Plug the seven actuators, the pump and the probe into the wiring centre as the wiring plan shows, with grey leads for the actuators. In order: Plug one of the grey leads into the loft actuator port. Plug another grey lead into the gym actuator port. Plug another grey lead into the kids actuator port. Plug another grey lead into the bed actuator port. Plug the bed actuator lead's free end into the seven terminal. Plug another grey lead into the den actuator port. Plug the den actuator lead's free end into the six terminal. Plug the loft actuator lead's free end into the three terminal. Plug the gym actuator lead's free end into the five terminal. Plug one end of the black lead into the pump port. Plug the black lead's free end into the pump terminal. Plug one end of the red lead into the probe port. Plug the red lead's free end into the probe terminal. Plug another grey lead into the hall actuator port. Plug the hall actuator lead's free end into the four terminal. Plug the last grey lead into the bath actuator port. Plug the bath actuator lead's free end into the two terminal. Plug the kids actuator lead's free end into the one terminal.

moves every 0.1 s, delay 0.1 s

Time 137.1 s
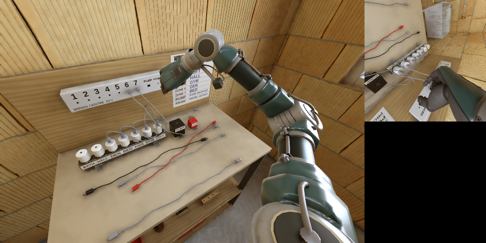C541 R490565375480568570416525452016t515525624i515569626m507543574r490540566l479539560e580565324 E467541

B505458499
B505462499
B504468499
B503474499
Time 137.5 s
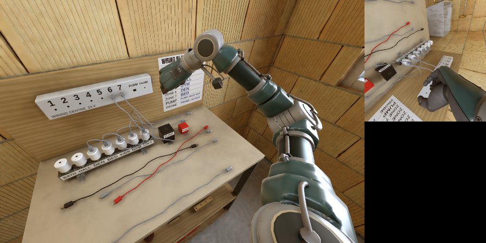C541 R490565375480568570416525452016t515525624i515569626m507543574r490540566l479539560e578565323 E467541

B502482500
B501489500
hold
hold
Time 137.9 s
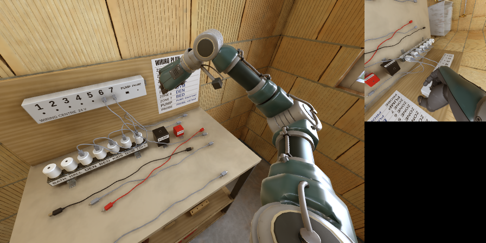C541 R490565375480568570416526452016t515525624i515569626m507543574r490540566l479539560e579565324 E467541

hold
hold
hold
hold
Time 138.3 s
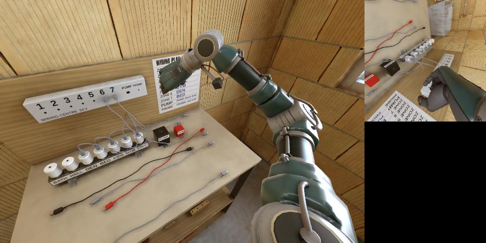C541 R490565375480568570416526452016t515525624i515569626m507543574r490540566l479539560e580565324 E467541

hold
hold
hold
E512505
E538518
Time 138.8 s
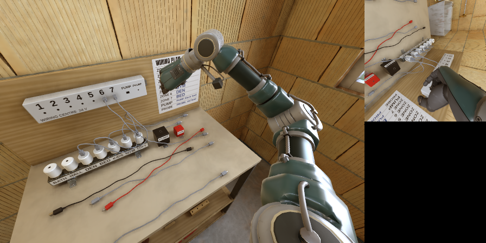C541 R491565375480568570416526452016t515525624i515569626m507543574r490540566l479539560e580565324 E467541

E568532
E587542
E584540
E559528
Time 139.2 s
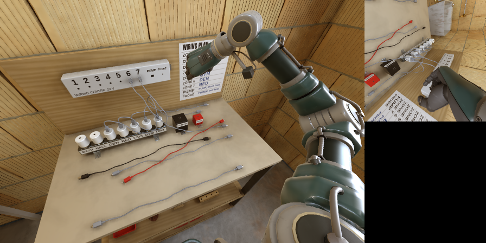C548 R529563375500568573406526475016t515525624i515569626m507543574r490540566l479539560e602563302 E482548

hold
hold
hold
hold
